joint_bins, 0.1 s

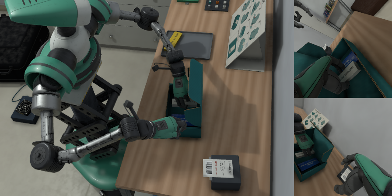R joints 54 67 -30 104 93 -64 -6, 536 -262 255, 9 24 -97, 81 54 21, 64, tips 15 7 125, 24 86 126, 7 87 126, -10 40 66, -21 39 59. L joints 61 36 -64 101 64 -57 -30, 521 14 68, 30 5 -95, -17 99 0, 28, tips 15 -24 125, 23 -67 126, 6 -67 125, -10 -43 56, -22 -41 51. Torso joints 249. Base. Camera 744 -859 1290, -26 56 -79, 95 29 -11

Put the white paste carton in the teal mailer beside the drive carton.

128 128 128 128 128 128 128 171 128 128 128 128 128 128 128 128 128 128 128 128 128 128 128 125 127 126 124 126 133 126 36 128 128 128 128 128 128 128 128 128 128 128 128 128 128 128 128 128 128 128
